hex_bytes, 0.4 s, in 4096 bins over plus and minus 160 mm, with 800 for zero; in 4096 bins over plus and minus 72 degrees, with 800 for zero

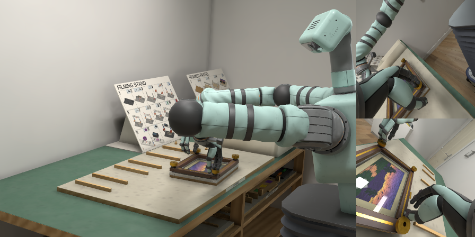R 64 491 1797, 0 100 0, -72 0 -69, 17, tips 20 26 104, 20 56 106, 5 56 105. L 129 481 1548, 0 100 2, -49 2 -87, 32, tips 13 -17 104, 20 -62 106, 6 -61 105. Base. Camera 560, 1 20 98, 100 -4 0

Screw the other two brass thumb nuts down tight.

7F47F6807800800800FC98218967D07F478C7E880078D7E87FA7FC8008057FC804A2180080080080F8048087FE802800800800800
